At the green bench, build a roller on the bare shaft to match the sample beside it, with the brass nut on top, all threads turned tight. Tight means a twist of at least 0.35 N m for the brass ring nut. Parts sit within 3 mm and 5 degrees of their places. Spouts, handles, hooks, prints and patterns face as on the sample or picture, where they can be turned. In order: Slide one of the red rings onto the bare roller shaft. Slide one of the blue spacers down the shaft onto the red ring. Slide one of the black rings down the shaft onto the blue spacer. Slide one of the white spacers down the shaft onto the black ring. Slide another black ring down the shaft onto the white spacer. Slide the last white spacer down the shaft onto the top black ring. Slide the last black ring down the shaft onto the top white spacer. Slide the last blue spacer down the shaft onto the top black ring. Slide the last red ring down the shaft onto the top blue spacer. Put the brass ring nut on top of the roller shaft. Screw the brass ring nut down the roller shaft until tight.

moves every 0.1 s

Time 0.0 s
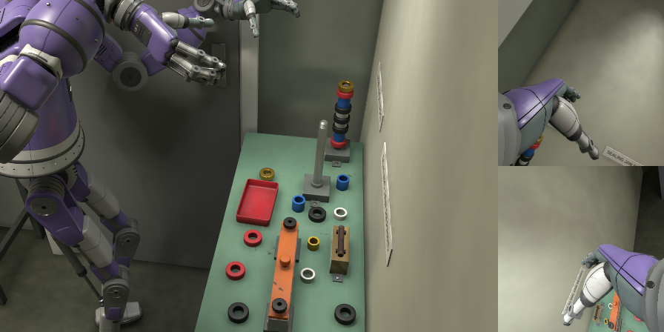C541 R484616463590535528519526405096t515488623i521606624m504606625r487607622e406622413 L516655571547519414417543464096t515512623i521394624m504394625r487393622e416700582

hold
B500499499
B501495496
B503491493
B505486489
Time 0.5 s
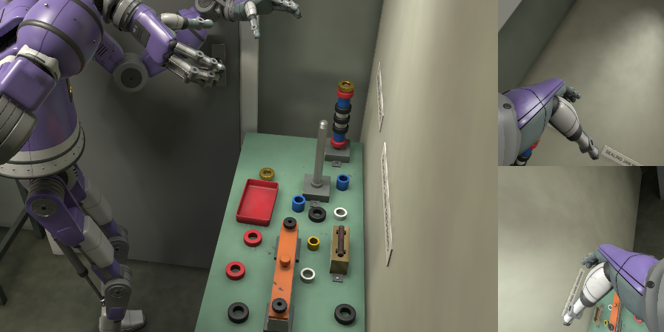C541 R484616461590535527518525405096t515488623i521606624m504606625r487607622e405622411 L517655569546519413417543465096t515512623i521394624m504394625r487393622e418700580

B506482485
B507478482
B508474479
B508471477
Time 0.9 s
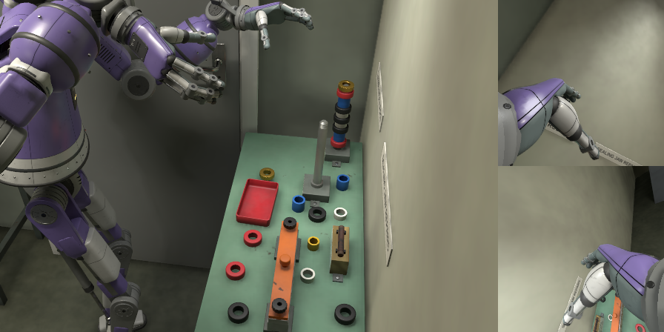C541 R485616446591535522513526404096t515488623i521606624m504606625r487607622e404622402 L524655552541519411415543470096t515512623i521394624m504394625r487393622e425700570

B509468474
B510466472
B511465472
B511463470
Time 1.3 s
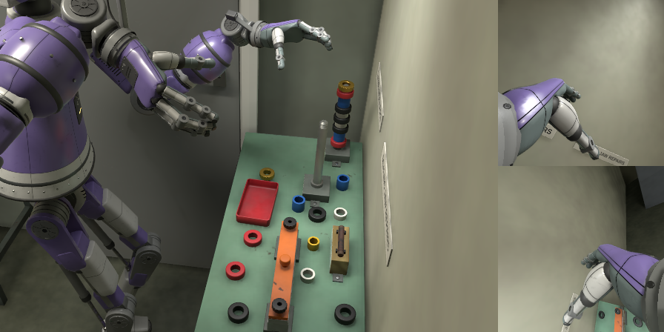C541 R484616427593535515506526404096t515488623i521606624m504606625r487607622e400622386 L531655529535519408413543476096t515512623i521394624m504394625r487393622e435700552

B511463470
B510463470
B510464471
B510465472
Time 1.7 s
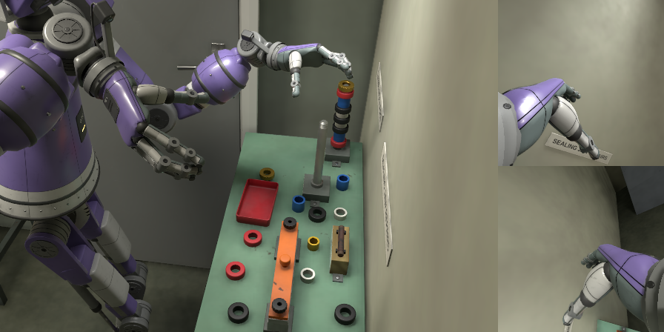C541 R482616402594535506497526403096t515488623i521606624m504606625r487607622e394622370 L538655499526519405411543484096t515512623i521394624m504394625r487393622e444700531

B510467473
B509470476
B508472478
B507475480
